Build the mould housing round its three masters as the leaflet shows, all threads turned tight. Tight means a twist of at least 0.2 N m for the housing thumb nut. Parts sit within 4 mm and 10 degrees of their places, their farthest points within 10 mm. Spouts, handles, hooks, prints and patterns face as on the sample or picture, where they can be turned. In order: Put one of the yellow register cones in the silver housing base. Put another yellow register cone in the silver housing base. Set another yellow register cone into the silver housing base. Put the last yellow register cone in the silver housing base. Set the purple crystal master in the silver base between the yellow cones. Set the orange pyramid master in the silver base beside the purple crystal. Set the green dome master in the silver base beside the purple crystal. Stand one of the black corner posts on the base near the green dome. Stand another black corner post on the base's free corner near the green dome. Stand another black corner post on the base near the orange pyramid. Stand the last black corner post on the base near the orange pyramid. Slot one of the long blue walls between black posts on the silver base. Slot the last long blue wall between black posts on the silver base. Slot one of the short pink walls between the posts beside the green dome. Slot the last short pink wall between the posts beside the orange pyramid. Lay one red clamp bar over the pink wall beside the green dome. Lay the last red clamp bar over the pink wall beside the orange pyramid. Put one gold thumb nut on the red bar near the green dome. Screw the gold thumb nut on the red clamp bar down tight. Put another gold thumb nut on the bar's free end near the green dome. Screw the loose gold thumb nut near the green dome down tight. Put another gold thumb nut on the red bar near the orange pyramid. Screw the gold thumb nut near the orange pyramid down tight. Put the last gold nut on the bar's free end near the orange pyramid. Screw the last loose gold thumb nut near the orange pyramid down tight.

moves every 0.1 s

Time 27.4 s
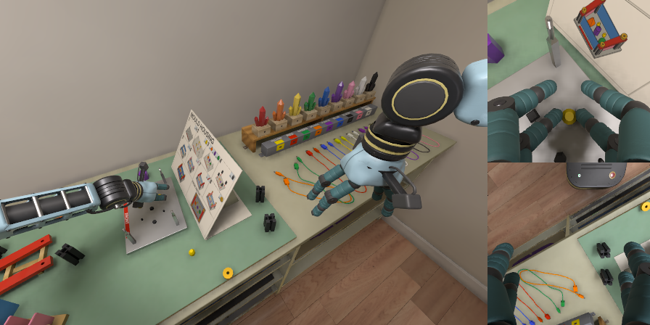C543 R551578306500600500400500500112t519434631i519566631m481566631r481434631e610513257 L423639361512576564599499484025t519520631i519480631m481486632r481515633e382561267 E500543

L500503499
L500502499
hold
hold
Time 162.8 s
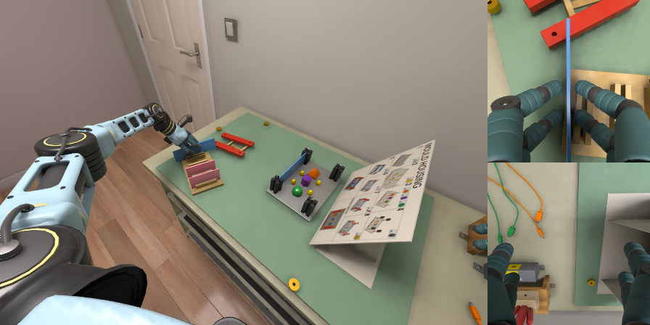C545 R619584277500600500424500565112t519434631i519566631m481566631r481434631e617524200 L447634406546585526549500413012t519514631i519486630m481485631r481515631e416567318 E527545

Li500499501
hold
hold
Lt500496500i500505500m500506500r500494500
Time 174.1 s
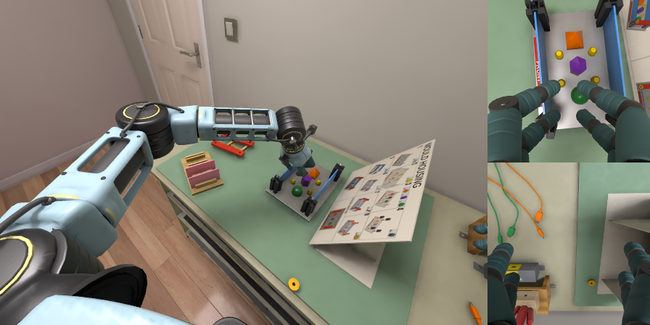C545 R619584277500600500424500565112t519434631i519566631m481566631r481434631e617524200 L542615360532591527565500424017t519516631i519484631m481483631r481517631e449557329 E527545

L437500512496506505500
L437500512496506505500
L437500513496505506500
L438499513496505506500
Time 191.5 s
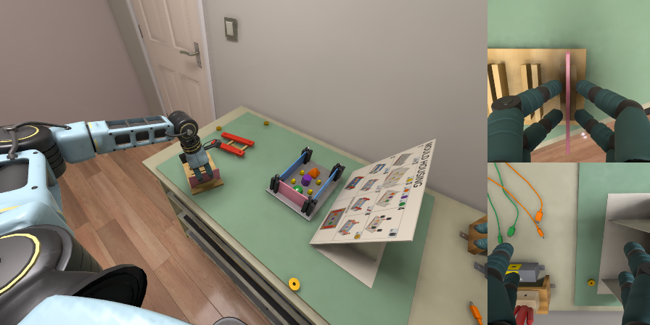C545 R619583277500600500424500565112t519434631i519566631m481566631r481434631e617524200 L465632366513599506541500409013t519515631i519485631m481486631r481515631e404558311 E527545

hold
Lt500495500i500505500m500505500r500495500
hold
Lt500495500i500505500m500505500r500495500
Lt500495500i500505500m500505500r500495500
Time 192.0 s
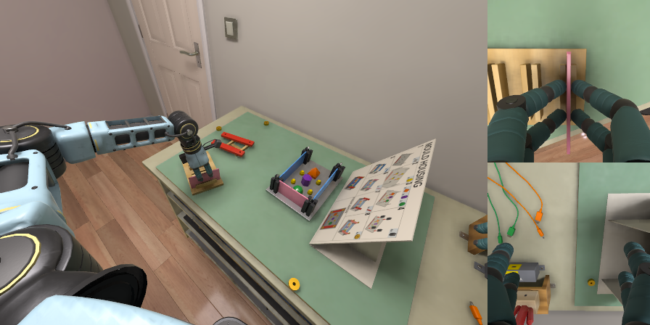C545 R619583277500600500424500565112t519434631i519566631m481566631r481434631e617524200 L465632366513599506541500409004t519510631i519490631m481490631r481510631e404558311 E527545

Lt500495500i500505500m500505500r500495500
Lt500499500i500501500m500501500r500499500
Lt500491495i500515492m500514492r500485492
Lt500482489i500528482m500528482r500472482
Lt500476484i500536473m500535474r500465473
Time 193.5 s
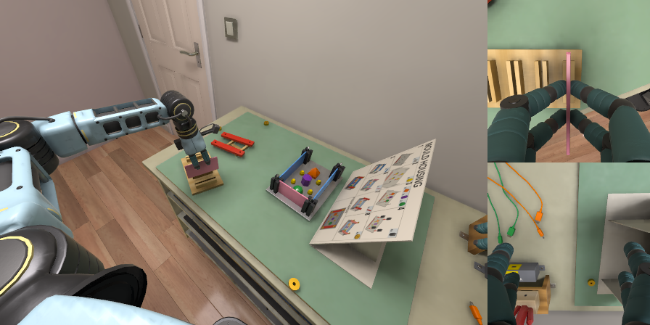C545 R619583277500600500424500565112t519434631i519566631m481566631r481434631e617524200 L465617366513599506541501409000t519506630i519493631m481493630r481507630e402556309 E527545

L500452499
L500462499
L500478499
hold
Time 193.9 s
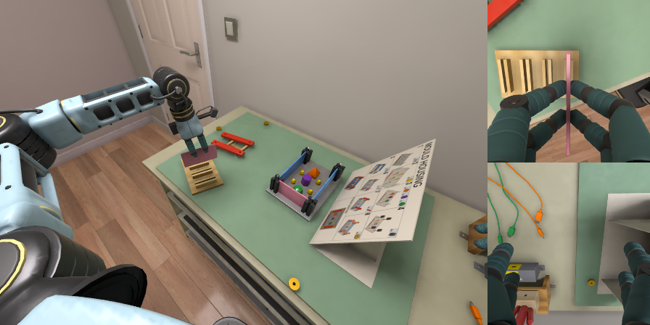C545 R619583277500600500424500565112t519434631i519566631m481566631r481434631e617524200 L465602366513599506541500409000t519506630i519493631m481493630r481507630e402553309 E527545

hold
hold
B500501499
B501506490
B502516473
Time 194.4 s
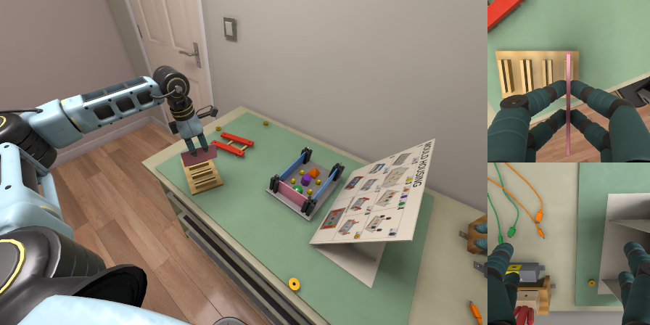C545 R619583277500600500424500565112t519434631i519566631m481566631r481434631e616524201 L465602366513599506541500409000t519506630i519493631m481493630r481507630e402553310 E527545

B504526455
B506533443
B507535440
B506533444
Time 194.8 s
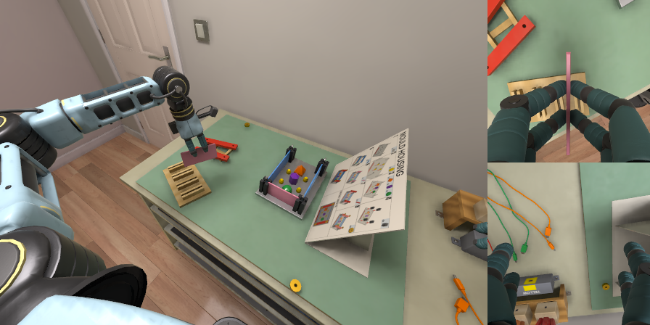C545 R619583277500600500424500565112t519434631i519566631m481566631r481434631e617524201 L465602366513599506541500409000t519506630i519493631m481493630r481507630e403553310 E527545

B504526454
B503517470
B501508486
B499508486
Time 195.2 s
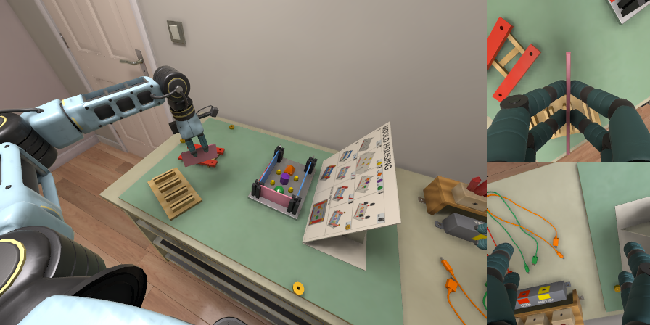C545 R619583277500600500424500565112t519434631i519566631m481566631r481434631e618524200 L465603365513599506541500409000t519506630i519493631m481493630r481507630e403553309 E527545

B498516472
B498527454
B497534443
B497536439
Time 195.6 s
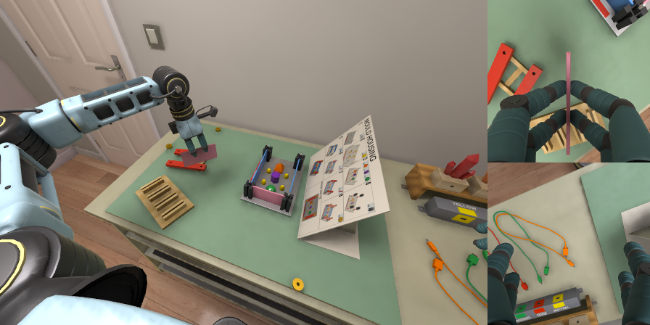C545 R618583277499600500424500565112t519434631i519566631m481566631r481434631e616524201 L464602366512599506541501409000t519506630i519493631m481493630r481507630e401553310 E527545

B497533444
B498526456
B499516473
B499507487
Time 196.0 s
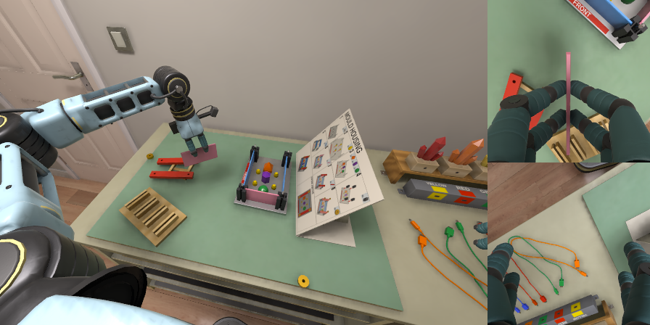C545 R619583277500600500424500565112t519434631i519566631m481566631r481434631e618524200 L465603366513599506541500409000t519506630i519493631m481493630r481507630e404553310 E527545

B497507485
Lt500479487 B493515469
B490525452
B488531442
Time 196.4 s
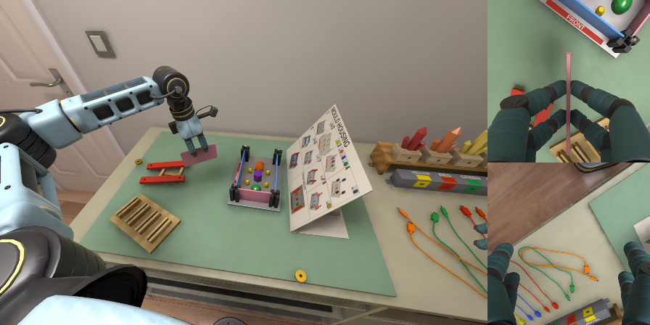C545 R618584277499600500424499565112t519434631i519566631m481566631r481434631e615524200 L464602365512599506541501409000t519506630i519493630m481493630r481507630e400553309 E527545

B488532440
B489529444
B492523456
B495514473
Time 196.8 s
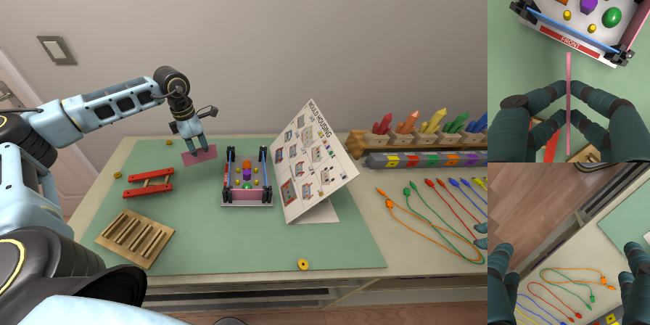C545 R619583277500600500424500565112t519434631i519566631m481566631r481434631e617524199 L465603366513599506541500409000t519506630i519493630m481493630r481507630e404553311 E527545

B497506487
B495506485
B490513469
B484522452
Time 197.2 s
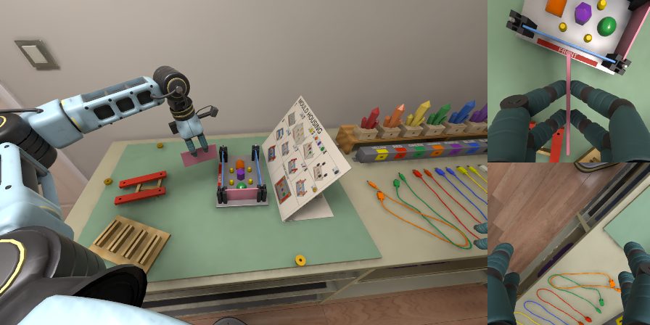C545 R618584277499600500424500565112t519434631i519566631m481566631r481434631e615524200 L464602365512599506541500409000t519506630i519493630m481493630r481507630e401553309 E527545

B480527442
B480529440
B482526444
B486520456
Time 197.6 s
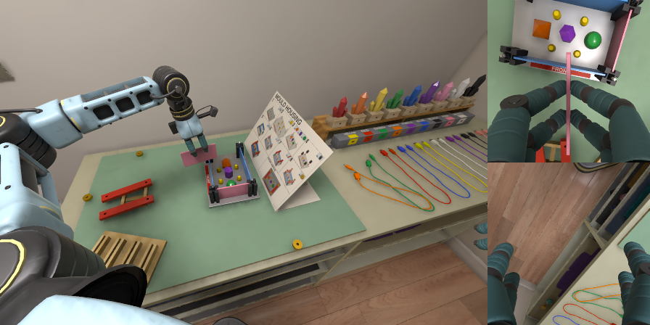C545 R619583277500600500424500565112t519434631i519566631m481566631r481434631e618524201 L465602366513599506541500409000t519506630i519493630m481493630r481507630e403553310 E527545

B491512473
hold
hold
hold
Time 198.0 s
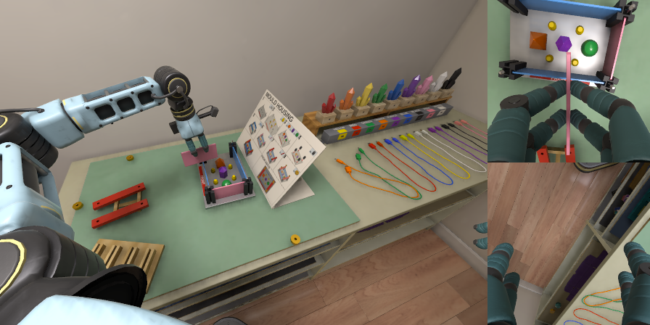C545 R619583277500600500424500565112t519434631i519566631m481566631r481434631e618524201 L465603366513599506541500409000t519506630i519493630m481493630r481507630e403553310 E527545

hold
hold
hold
hold
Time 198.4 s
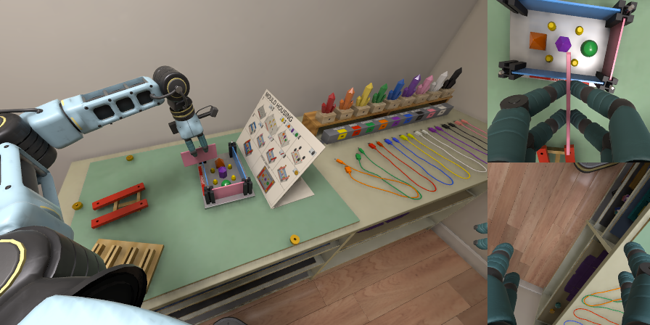C545 R619583277500600500424500565112t519434631i519566631m481566631r481434631e617524200 L465602366513599506541500409000t519506630i519493630m481493630r481507630e402553309 E527545

hold
L504503513500502500500
L507506528500503500500
L511510545500505500500
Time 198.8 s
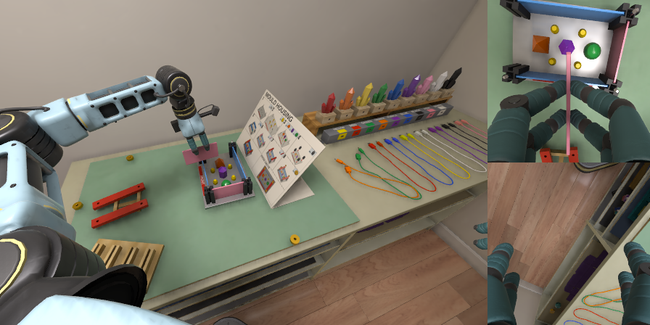C545 R619583277500600500424500565112t519434631i519566631m481566631r481434631e617524201 L466603370513599506540500408000t519506630i519493630m481493630r481507630e405553312 E527545

L513513555500506500500
L514515560501507500500
L514516559501507500500
L512516549502506500500
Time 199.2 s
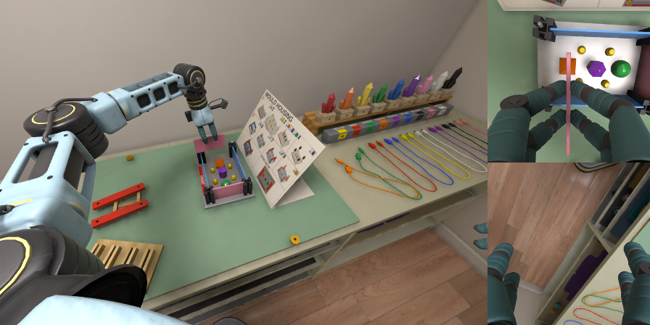C545 R619583277500600500424500565112t519434631i519566631m481566631r481434631e617524200 L470609390513599503532499405000t519506630i519493630m481493630r481507630e423555323 E527545

L509515536502504500500
L505510519
L502503508502501500500t500479488i500535473m500534474
hold
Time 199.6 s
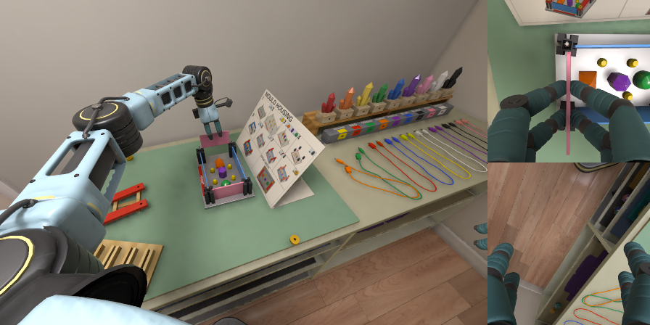C545 R619583277500600500424500565112t519434631i519566631m481566631r481434631e617524200 L472613400514599504529500404000t519506630i519493630m481493630r481507630e435556327 E527545

hold
hold
L499501499
L499502499501500501500
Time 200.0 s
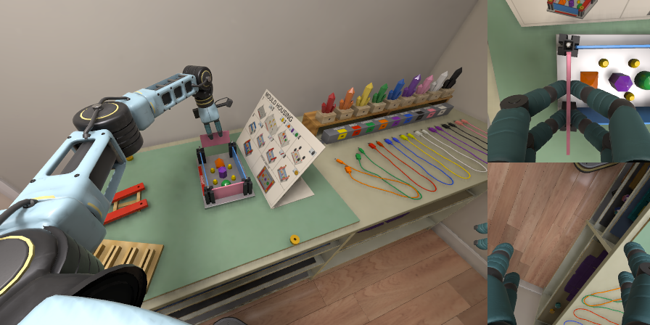C545 R619583277500600500424500565112t519434631i519566631m481566631r481434631e617524200 L472613400514599504529500404000t519506630i519493630m481493630r481507630e435556327 E527545

L499505499
L499507499
L499508499
L499508499
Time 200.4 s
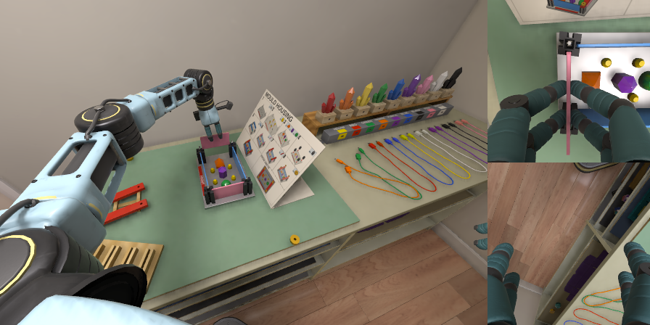C545 R619583277500600500424500565112t519434631i519566631m481566631r481434631e617524200 L472616400513599505528501404000t519506630i519493630m481493630r481507630e435557327 E527545

L500507499
L500506498
L499504498
hold
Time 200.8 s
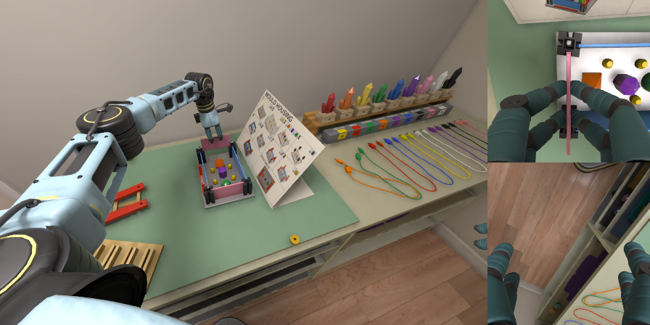C545 R619583277500600500424500565112t519434631i519566631m481566631r481434631e617524200 L472618400513599505529501404000t519506630i519493630m481493630r481507630e435558327 E527545

L499501499
hold
hold
L499508498500500499500
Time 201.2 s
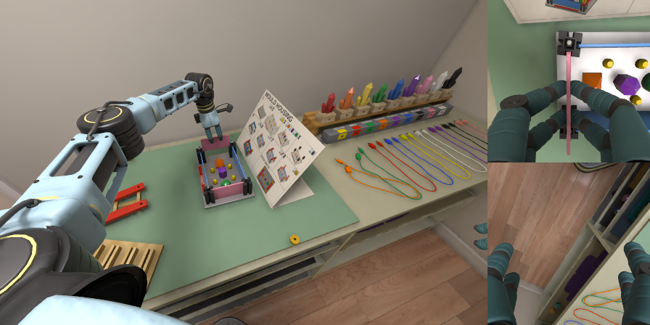C545 R619583277500600500424500565112t519434631i519566631m481566631r481434631e617524200 L472618400513599505529501404000t519506630i519493630m481493630r481507630e435558327 E527545

L499516498
L499522498
L499523499
L499522498
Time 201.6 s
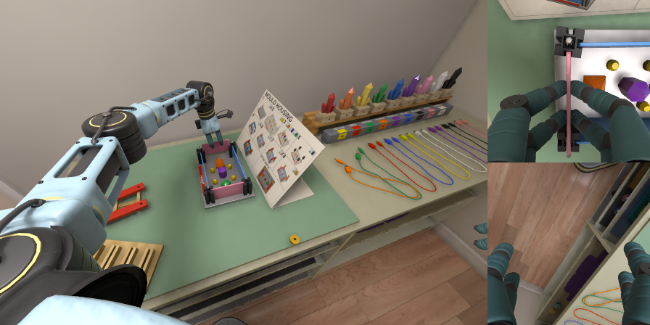C545 R619583277500600500424500565112t519434631i519566631m481566631r481434631e617524200 L472624400513599505529501404000t519506630i519493630m481493630r481507630e436561327 E527545

L499520498
L499517498
L499514498
L499511498
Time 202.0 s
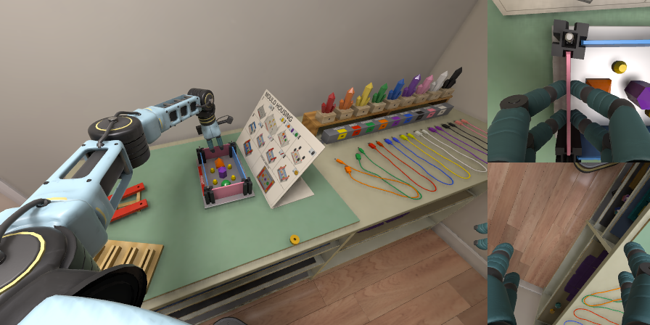C545 R619583277500600500424500565112t519434631i519566631m481566631r481434631e617524200 L472631400513599505529501404000t519506630i519493630m481493630r481507630e437564327 E527545

L499509498
L499506498
hold
hold
hold
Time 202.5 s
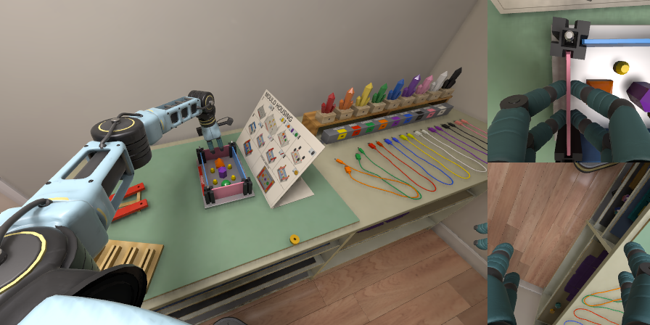C545 R619583277500600500424500565112t519434631i519566631m481566631r481434631e617524200 L472632401513599505529501404000t519506630i519493630m481493630r481507630e438565327 E527545

L499500499500500500500
hold
hold
hold
L499499499
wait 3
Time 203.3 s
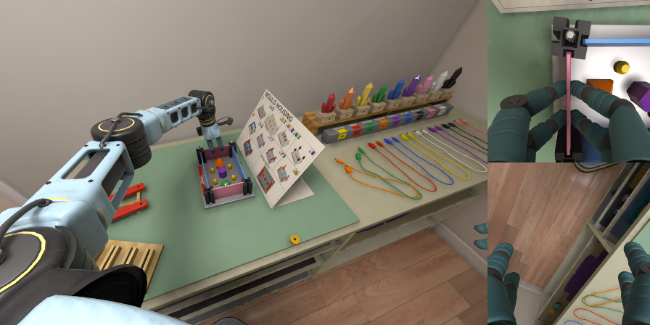C545 R619583277500600500424500565112t519434631i519566631m481566631r481434631e617524200 L472632400513599505529501404000t519506630i519493630m481493630r481507630e438564327 E527545

Lt500485493i500527483m500526484r500475484
Lt500496498i500508496m500508496r500492496
Lt500501500i500499500m500499500r500501500
Lt500503500i500497500m500497500r500503500
Lt500505500i500495500m500495500r500505500
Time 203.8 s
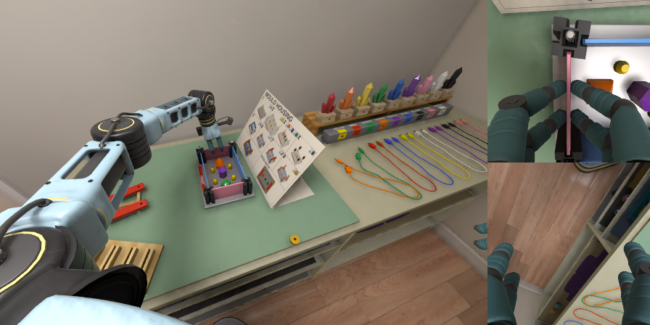C545 R619583277500600500424500565112t519434631i519566631m481566631r481434631e617524200 L472631401513599505529501404002t519509631i519491631m481491631r481509631e438564327 E527545

Lt500519500i500481500m500481500r500519500
hold
Lt500512500i500487500m500487500r500513500
Li500495500m500495500r500505500
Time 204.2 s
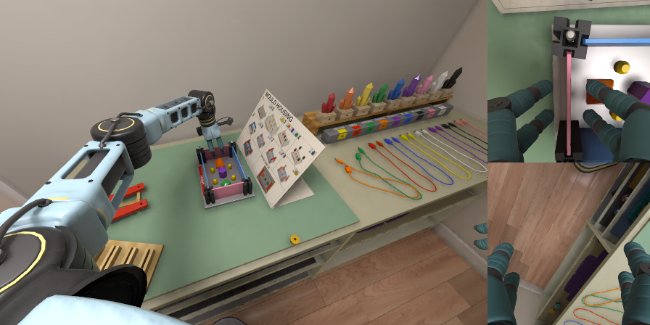C545 R619583277500600500424500565112t519434631i519566631m481566631r481434631e617524200 L472632401513599505529501404036t519526631i519474631m481474631r481526631e438564327 E527545

hold
L500497498500499500500
L499488497500495500500
L497476495500488500500
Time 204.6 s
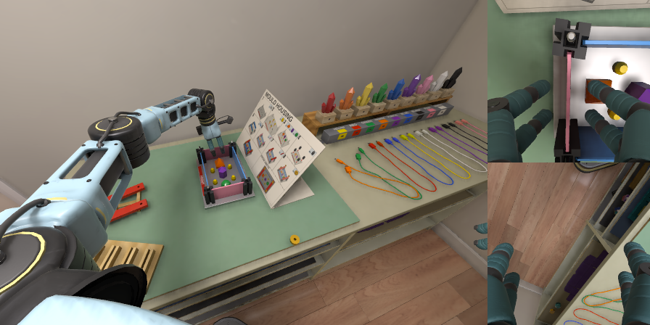C545 R619583277500600500424500565112t519434631i519566631m481566631r481434631e617524200 L472629400513599506532501405038t519527631i519473631m481473631r481527631e437564327 E527545

L489462488499474501500
L479453479499461501500
L468454470498452501500
L460461464498450501500
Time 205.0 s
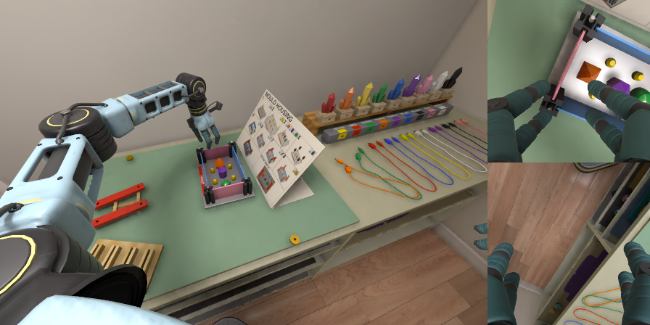C545 R619583277500600500424500565112t519434631i519566631m481566631r481434631e617524200 L464614393508599510572501430038t519527631i519473631m481473631r481527631e422557323 E527545

L455470460497449501500
L453478457497449501500
L452484456497449501500
L451488455497449500500
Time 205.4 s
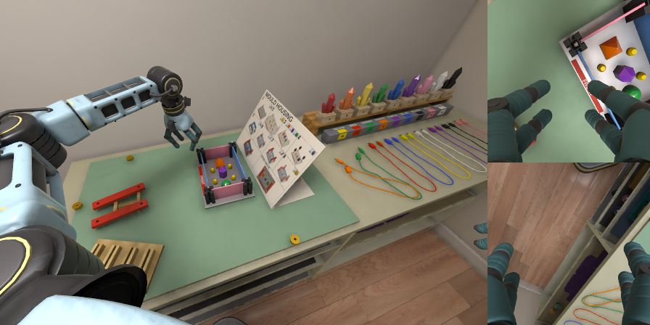C545 R619583277500600500424500565112t519434631i519566631m481566631r481434631e617524200 L448606378501599511599501486038t519527631i519473631m481473631r481527631e405554312 E527545

L450492455496449500500
L450496455496449500500
L450500455496449499500
L450503455497449499500
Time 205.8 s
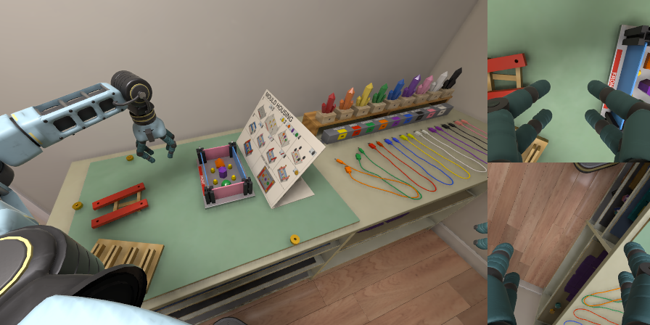C545 R619583277500600500424500565112t519434631i519566631m481566631r481434631e617524200 L430605363497600507589500546038t519527631i519473631m481473631r481527631e392554297 E527545

L450506455497449499500e475500452
L450510455497450499500e479502451
L451515456498450498500e483503450
L452519457498449498500e486502450
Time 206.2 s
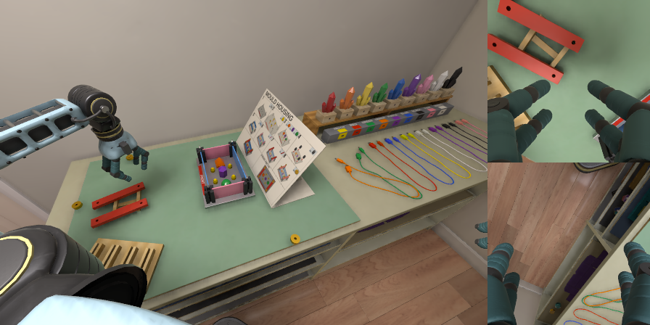C545 R619582277500600500424500565112t519434631i519566631m481566631r481434631e617523201 L413609347496600502545499589038t519527631i519473631m481473631r481527631e384553279 E527545

L454525458498449498500e490500451
L457531461499449498500e493499455
L462540465499450498500e496500463
L469544471500452498500e499502473
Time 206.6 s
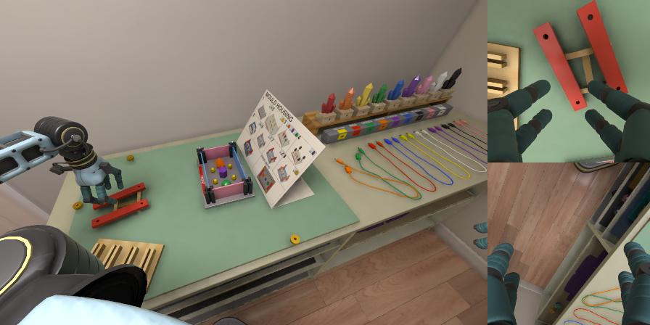C545 R619583277500600500424500565112t519434631i519566631m481566631r481434631e617524201 L398621334499600500484500599038t519527631i519473631m481473631r481527631e382554262 E527545

Re501502500 L479543480500459499500e500503485
L489534489500469499500
L495520495500483500500
L499509498500493500500
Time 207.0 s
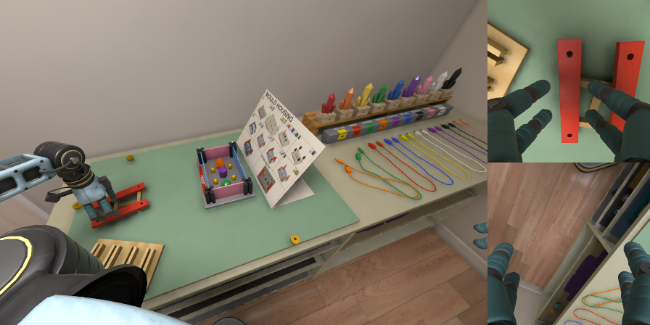C545 R619583277500600500424500565112t519434631i519566631m481566631r481434631e617524201 L394633330500600499451501587038t519527631i519473631m481473631r481527631e382555258 E527545

hold
hold
L500500499t500499500i500501500m500501500r500499500
L499505499t500498500i500505499m500504500r500495499
L499512500501500500500t500493498i500512497m500512497r500488497
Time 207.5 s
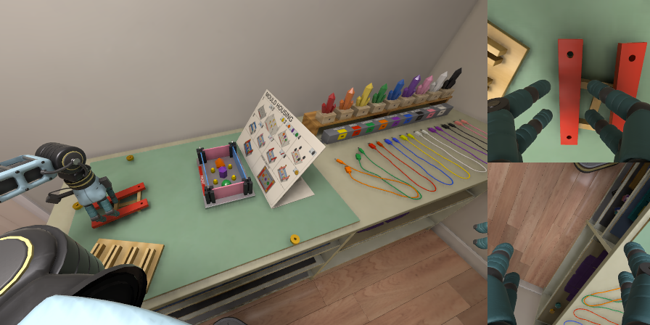C545 R619583277500600500424500565112t519434631i519566631m481566631r481434631e617524201 L394634330500600499450501587036t519526631i519474631m481474631r481526631e382555259 E527545

L499517500t500497499i500505499m500504499r500495499
L499518500t500501501i500497501m500497501r500503501
L500516499
L500512499
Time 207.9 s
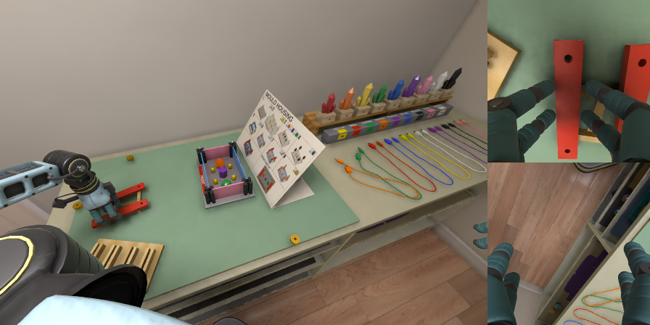C545 R619583277500600500424500565112t519434631i519566631m481566631r481434631e617524201 L394640331500600500450500587032t519525631i519477631m481476631r481523631e382555261 E527545

L500508499
L500505499
hold
hold
